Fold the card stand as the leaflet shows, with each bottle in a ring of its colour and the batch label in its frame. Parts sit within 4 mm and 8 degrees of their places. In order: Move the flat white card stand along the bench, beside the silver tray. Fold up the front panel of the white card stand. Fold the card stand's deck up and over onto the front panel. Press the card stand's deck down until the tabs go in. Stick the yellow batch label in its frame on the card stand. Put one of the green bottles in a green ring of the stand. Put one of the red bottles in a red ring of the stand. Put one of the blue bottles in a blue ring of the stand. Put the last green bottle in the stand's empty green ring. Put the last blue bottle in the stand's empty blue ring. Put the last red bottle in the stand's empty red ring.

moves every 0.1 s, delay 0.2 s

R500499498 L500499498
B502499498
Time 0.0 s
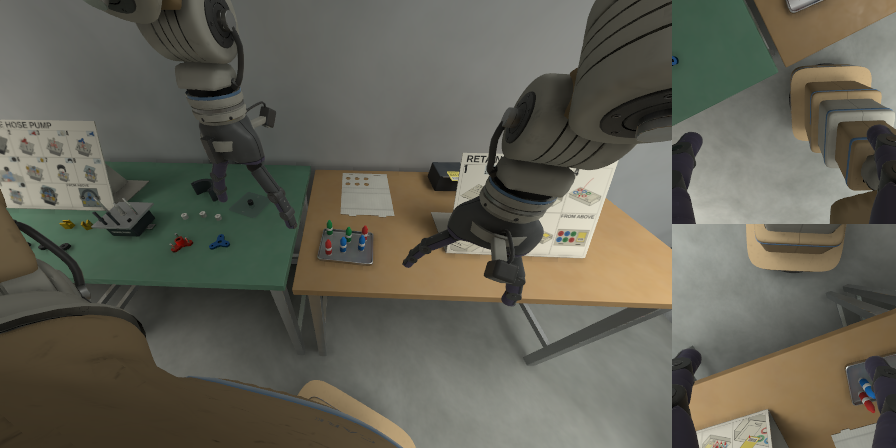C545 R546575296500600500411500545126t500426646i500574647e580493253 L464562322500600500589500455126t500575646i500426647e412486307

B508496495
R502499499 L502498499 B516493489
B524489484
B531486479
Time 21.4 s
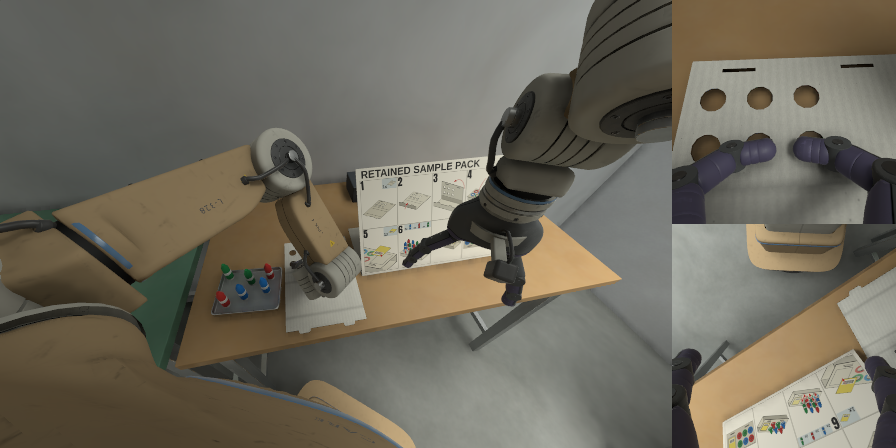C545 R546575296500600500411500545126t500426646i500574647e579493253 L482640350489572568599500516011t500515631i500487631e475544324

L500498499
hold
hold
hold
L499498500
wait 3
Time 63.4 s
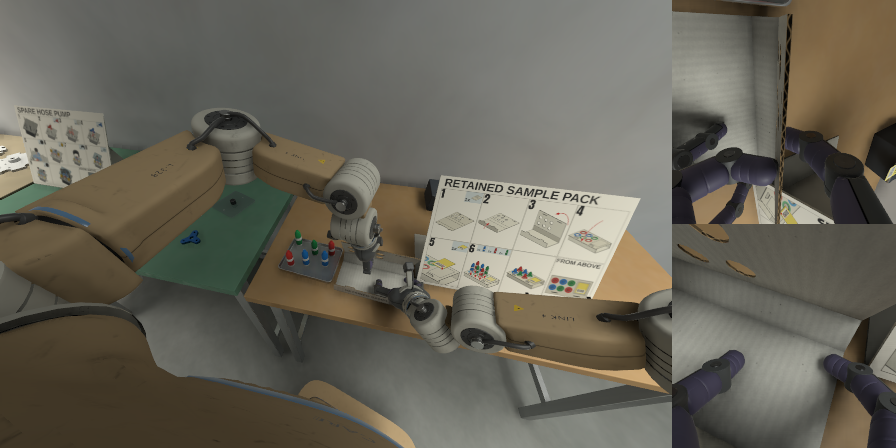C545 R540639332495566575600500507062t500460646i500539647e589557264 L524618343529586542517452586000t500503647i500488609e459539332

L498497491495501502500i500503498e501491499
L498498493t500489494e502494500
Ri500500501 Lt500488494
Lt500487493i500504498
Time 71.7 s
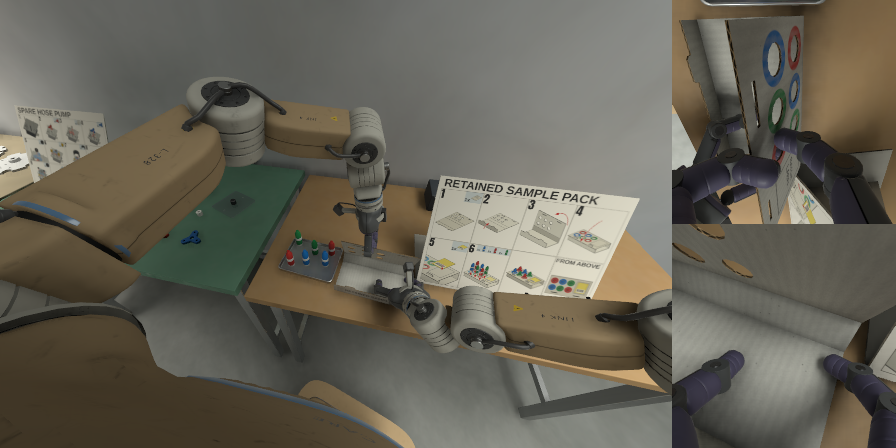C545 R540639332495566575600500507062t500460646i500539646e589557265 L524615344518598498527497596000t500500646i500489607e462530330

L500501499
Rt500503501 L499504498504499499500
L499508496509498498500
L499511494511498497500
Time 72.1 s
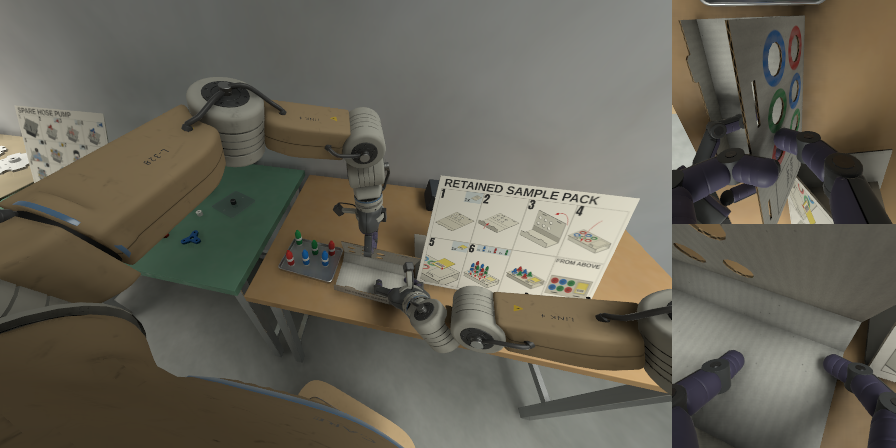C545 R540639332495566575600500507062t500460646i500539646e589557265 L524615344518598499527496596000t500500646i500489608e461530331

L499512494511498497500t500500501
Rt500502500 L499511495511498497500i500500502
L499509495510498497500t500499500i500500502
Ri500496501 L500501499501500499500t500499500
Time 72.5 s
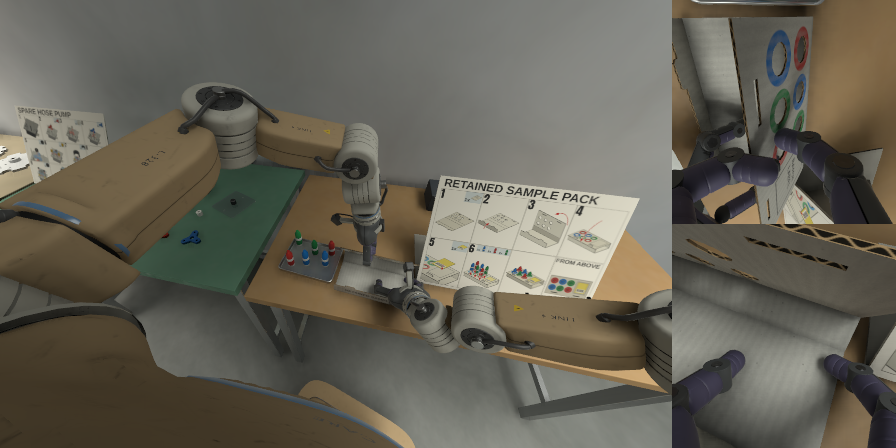C545 R540639332494566575600500508062t500461646i500540647e589557265 L523619342521597514524481595000t500501646i500489609e459532332

L502490506490502503500
Rt500502500 L503482511484503505500
Ri500496500 L504481512483503505500
L504485515485503504500i500500499
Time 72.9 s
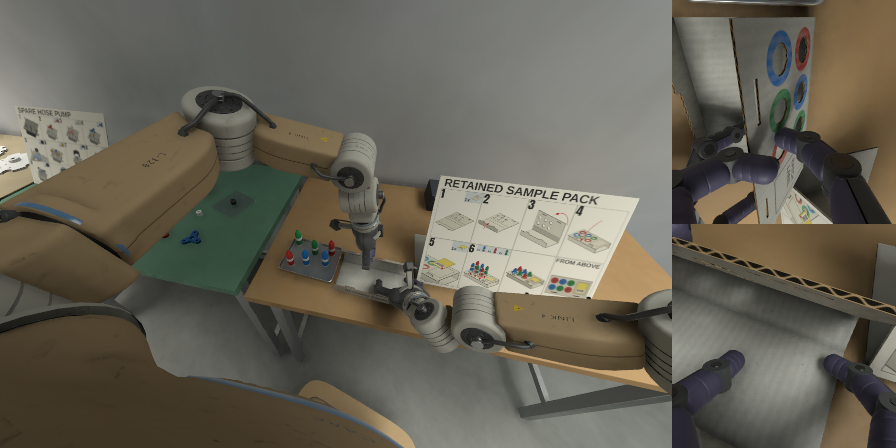C545 R540639332495566575600500507062t500460646i500539647e589557265 L524618343520597510525485596000t500500647i500489610e460531331

L505489516486503504500
L504491512491501502500i500500498
hold
Rt500503500 L500497501
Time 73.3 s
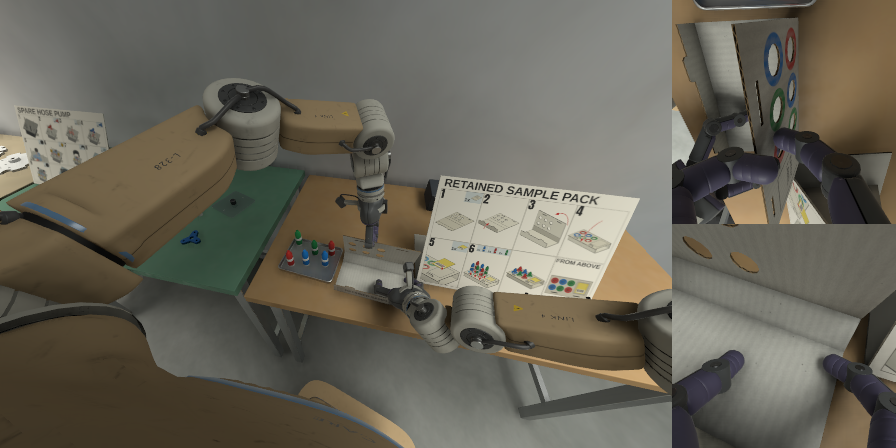C545 R540639332495566575600500507062t500460646i500539647e589557264 L525613348514598489530506595000t500500646i500489609e471530327

hold
hold
Rt500503500 L497502491502500500500
L495505485504500499500
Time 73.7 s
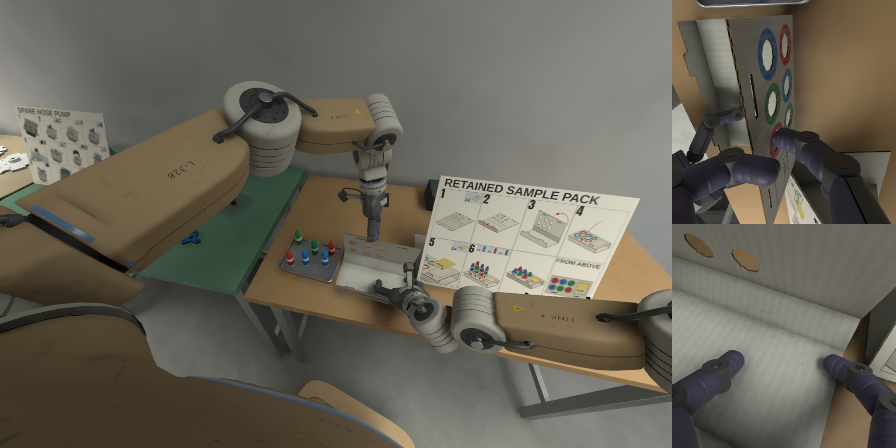C545 R540639332495566575600500507062t500460646i500539647e589557264 L526612350514598487529509595000t500500646i500489608e474530324

L494506484507499498500
L495507485509498497500
L496509488512498497500
L497511491513497496500
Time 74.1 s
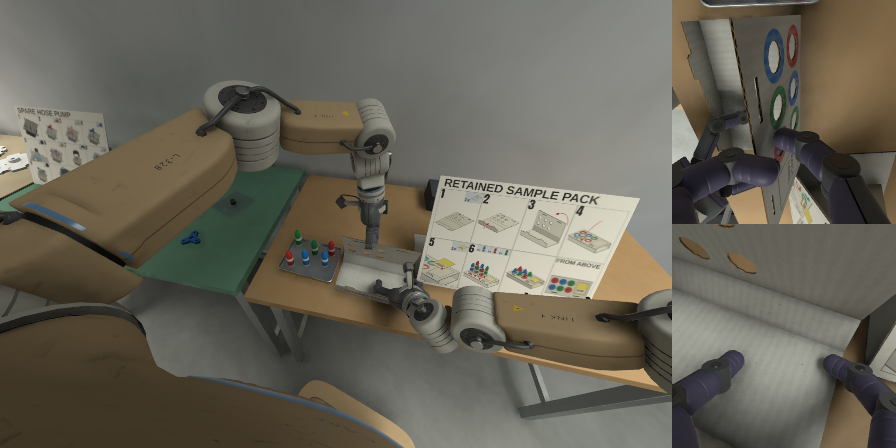C545 R540639332495566575600500507062t500460646i500539647e589557264 L524614345516599494529501596000t500500646i500489608e463531330

L498512494513497496500
L499513495512498496500
L499513496511498497500t500500499
L499512497508498498500
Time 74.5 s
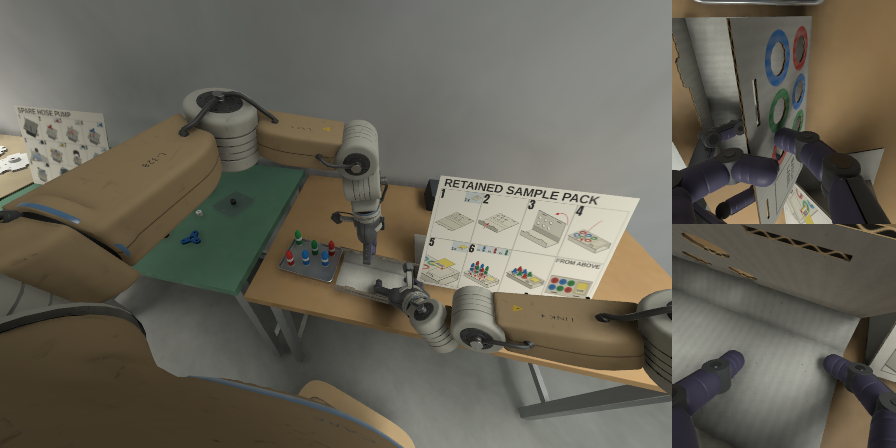C545 R540639332495566575600500507062t500460646i500539647e589557265 L524618342521597513524482595000t500500647i500488608e458534332

L499502498501500500500i500501501
L500492499494502502500
Rt500504500 L499486498491502503500
L499487496491502503500
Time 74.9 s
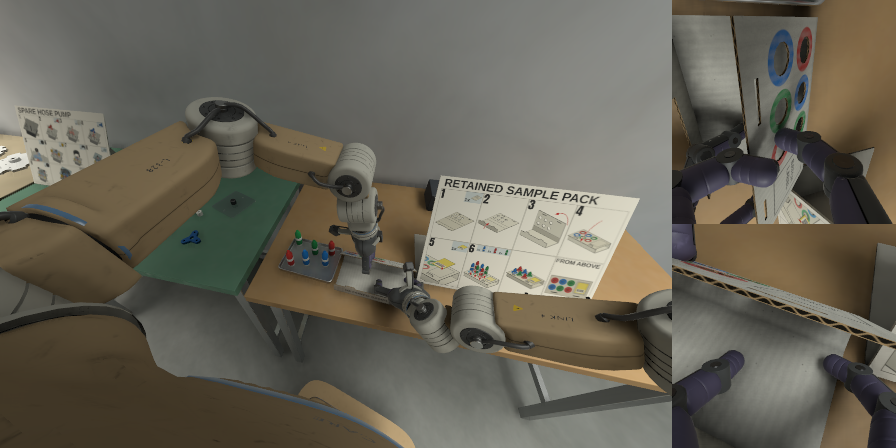C545 R540639332495566575600500507062t500460646i500539647e589557265 L523621341524595521523474594000t500501646i500488608e458536333

L499492497494501502500t500498500
hold
Lt500499500
L500499499
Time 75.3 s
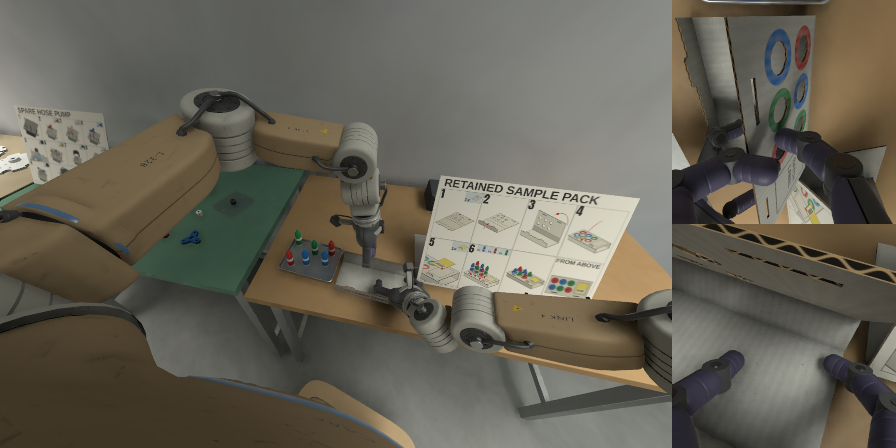C545 R540639332495566575600500507062t500460646i500539647e589557265 L523617340521597509526486596000t500500646i500489609e458533332

Rt500504501
R501503497
R501496495
R501486486i500496500
R502476475i500499500
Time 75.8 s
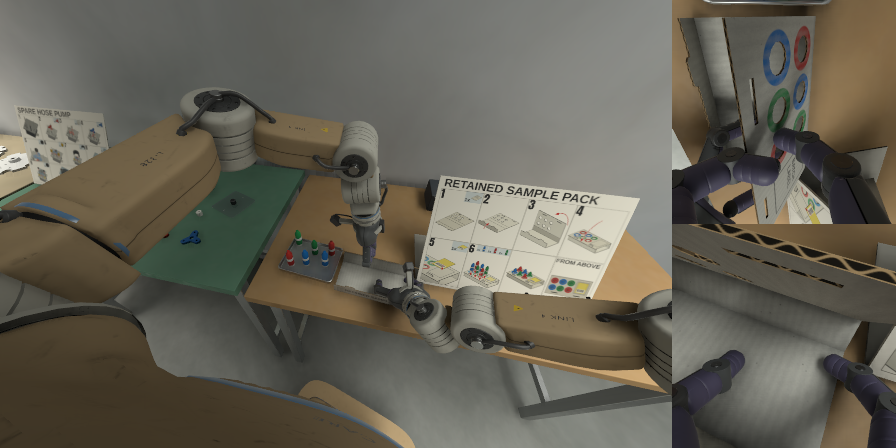C545 R540639332495566575600500507061t500461647i500539647e589557264 L523617340520598509526486596000t500500646i500489609e458533332

R501473470499501501500t500498499i500502500 Li500500499
R500474470498503503500t500497499i500503500 L499499497
R499479475497508506500 L498502493506499498500
R499484478495512509500t500498500 L496505487512498497500
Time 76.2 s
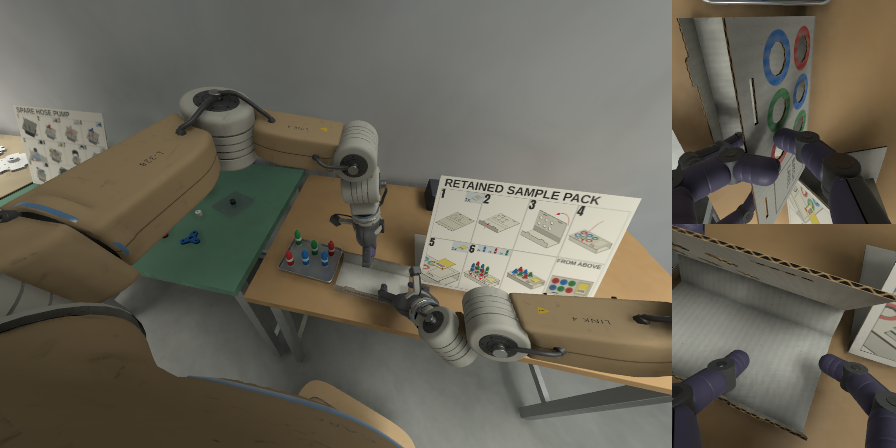C545 R540630321495568573600501507057t500463646i500537647e596553262 L523617340520598509526486596000t500500646i500489608e458533332

R498487480494514511500 L495507484515497496500i500500501
R498487480494515511500e488507504 L496507485515497496500
R497487480494515510500e482493512 L497509486515497496500
R497488482494515509500e481484515 L496511486515497496500
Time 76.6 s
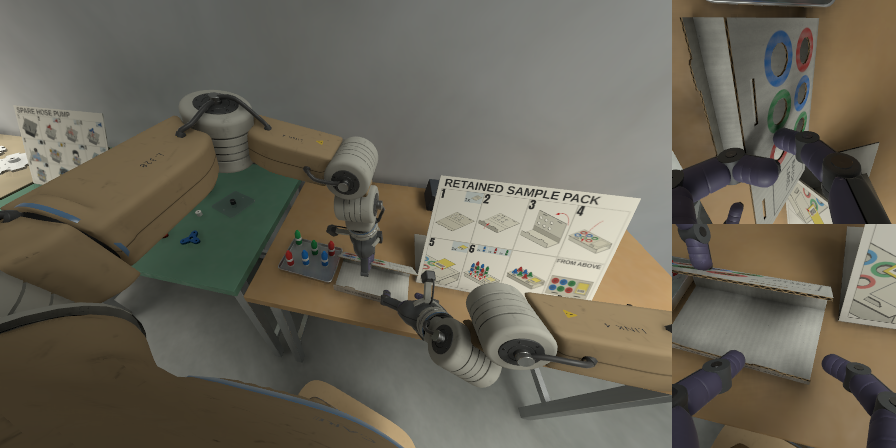C545 R540624313497572569598514490061t500461646i500538647e595558261 L521619336524594525522469593000t500500646i500489608e458535332

R499492489496510506500e486487508 L496512486515497495500e525505490
R500496495 L497511487513498496500t500501500e530502487
L499506492508499498500e521500490
L500501497503499499500
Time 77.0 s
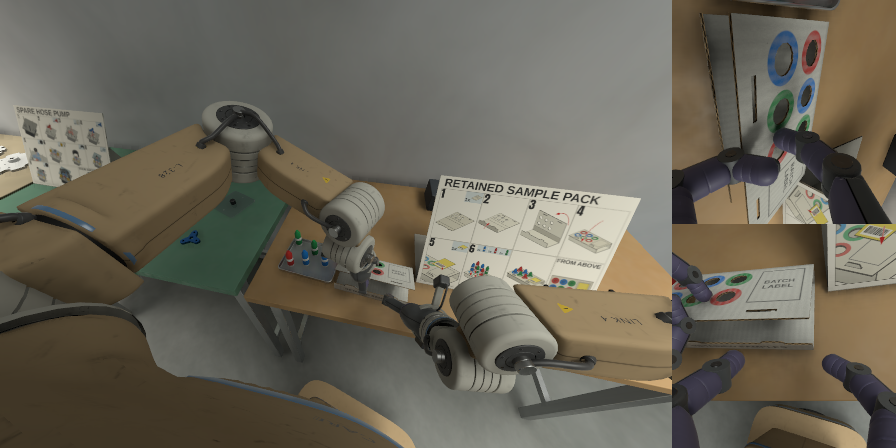C545 R539621307499576565593524473061t500460646i500538647e590553265 L520624331529584545515449585000t500500646i500489609e468537328

hold
Lt500499500
hold
hold
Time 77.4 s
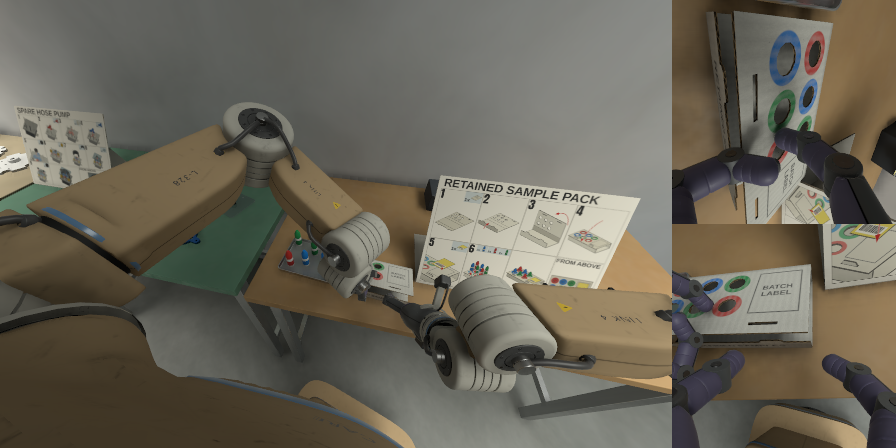C545 R539621307499576565593524473061t500460646i500538647e589553265 L520625330530582550514445582000t500501646i500489609e470537327

R499495513494494492500t500512500i500488500e495481506
R498492529489488485500e488475509 Li500500499
R498492539487485485500t500512500i500488500
R500498540489487488500t500504499i500495499
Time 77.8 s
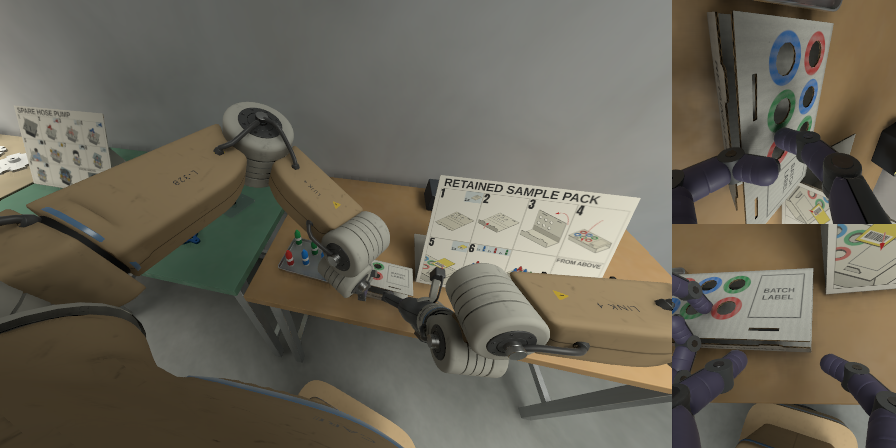C545 R539620311502580561596515477051t500466646i500534647e588550266 L520625330530582550514445582000t500500646i500489609e470537327

R504504539494492494500t500513496i500482494
R507510538t500505499i500493498
R508513536500499500500t500514496i500481494 Li500500501
R508514534t500500501i500499501
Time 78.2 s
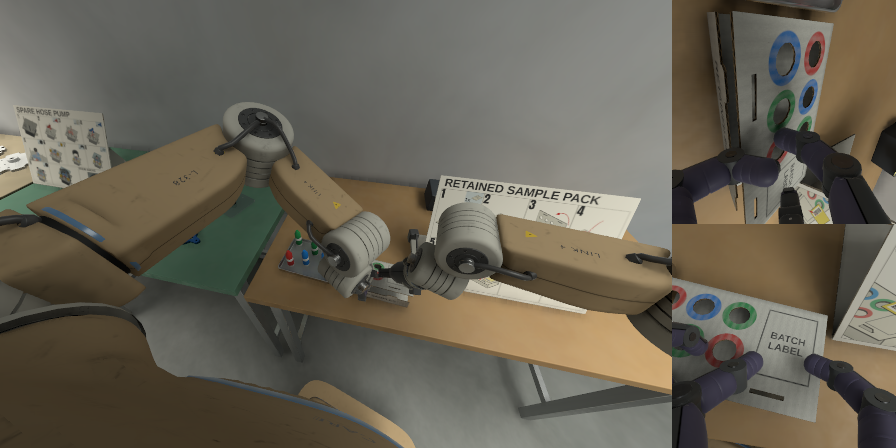C545 R541622329505587550600499491020t500480644i500517644e581545269 L520625330530582549514445582000t500500646i500489608e470537327

R507511526t500509497i500487496
R505509517t500493503i500511504
R503508508
R502508503
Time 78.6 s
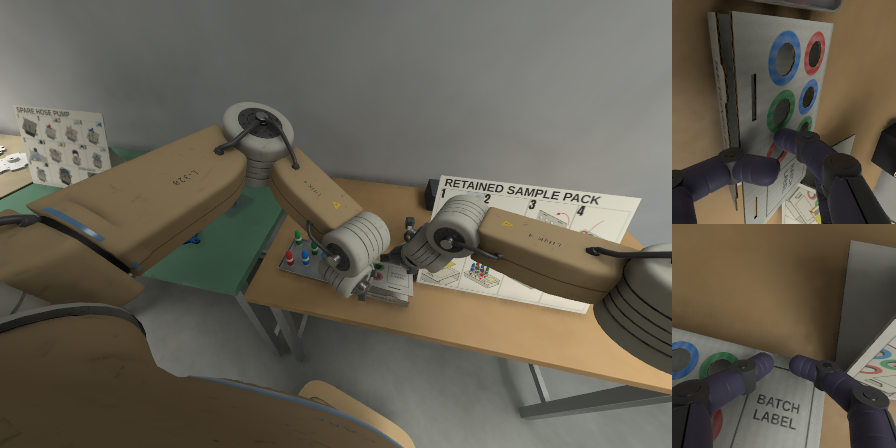C545 R543627341505587549600499492007t500486643i500510642e575548270 L520625330530582549514445582000t500500646i500489608e470537327

R501508500501500500500
R500507499 L500499498
R500504498 L499502497
R500501496 L499506495e504501498
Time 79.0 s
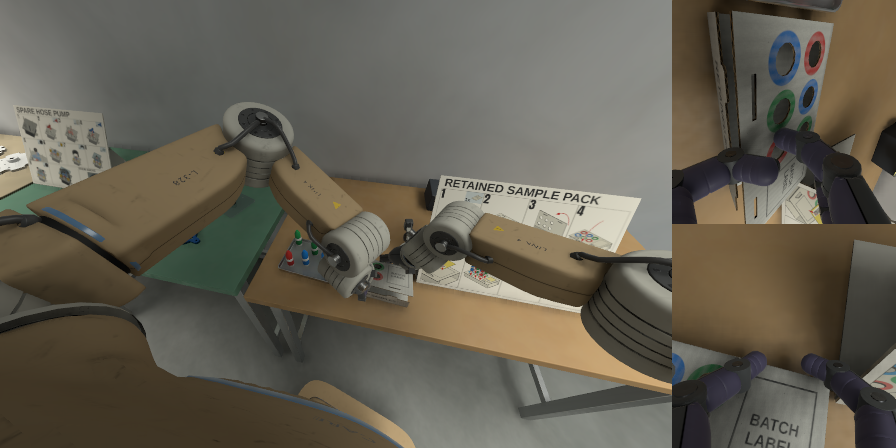C545 R544630343505587550600499492027t500478646i500522646e574549270 L520625330530582549514445582000t500500646i500489609e470537327

R500500495t500499500 L499508494e507500497
R500500496 L499506495e505500497
L499504496e502502498
Le501499499
